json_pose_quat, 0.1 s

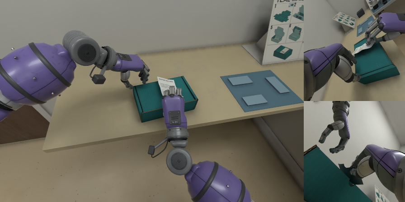R 517 -83 858, 93 -15 -32, 34 15 93, 0, tips 15 40 124, 21 51 125, 4 50 124, -13 47 121. L 564 30 870, 14 -9 -99, -42 90 -14, 36, tips 15 -21 125, 21 -72 125, 4 -73 125, -12 -73 122. Base. Head -3 52. Camera 179 -4 1246, 62 -3 -78, -5 -100 0
{"right": {"position": [0.517, -0.083, 0.858], "rotation": [0.478, 0.563, 0.587, 0.332], "gripper": 0.000, "thumb": [0.015, 0.040, 0.124], "index": [0.021, 0.051, 0.125], "middle": [0.004, 0.050, 0.124], "ring": [-0.013, 0.047, 0.121]}, "left": {"position": [0.564, 0.030, 0.870], "rotation": [0.057, -0.219, 0.972, -0.060], "gripper": 0.036, "thumb": [0.015, -0.021, 0.125], "index": [0.021, -0.072, 0.125], "middle": [0.004, -0.073, 0.125], "ring": [-0.012, -0.073, 0.122]}, "base": [0.000, 0.000, 0.000], "head": [-0.051, 0.899]}

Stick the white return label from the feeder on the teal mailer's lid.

{"right": {"position": [0.517, -0.083, 0.856], "rotation": [0.478, 0.560, 0.589, 0.333], "thumb": [0.016, 0.045, 0.123], "index": [0.020, 0.047, 0.125], "middle": [0.005, 0.047, 0.123]}, "left": {"position": [0.564, 0.031, 0.870], "middle": [0.004, -0.072, 0.125]}}
